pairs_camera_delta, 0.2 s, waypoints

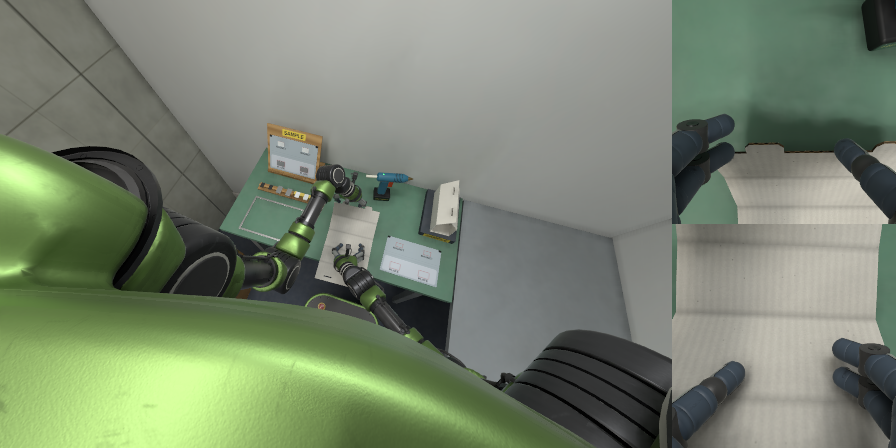R 58 98 950, 19 -43 88, 98 11 -16, 65, tips 0 -38 145, 12 44 147, -12 44 146. L 59 -94 955, 5 18 98, 93 34 -10, 74, tips 0 47 145, 12 -45 147, -12 -45 147. Base. Camera 928, 0 -41 -91

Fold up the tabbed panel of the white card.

R: position x=+1 y=+6 z=+8 rotation rx=-1.0 ry=-0.1 rz=+0.4 grip=+8 thumb thumb_x=+0 thumb_y=-7 thumb_z=+1 index index_x=+0 index_y=+0 index_z=+0 middle middle_x=+0 middle_y=+0 middle_z=+1 | L: position x=-10 y=+24 z=-37 rotation rx=+7.7 ry=+1.7 rz=+0.0 grip=-1 thumb thumb_x=+0 thumb_y=+0 thumb_z=+0 index index_x=+0 index_y=+0 index_z=+0 middle middle_x=+0 middle_y=+0 middle_z=+0 | base forward=+0 left=+0 turn_left=+0.0
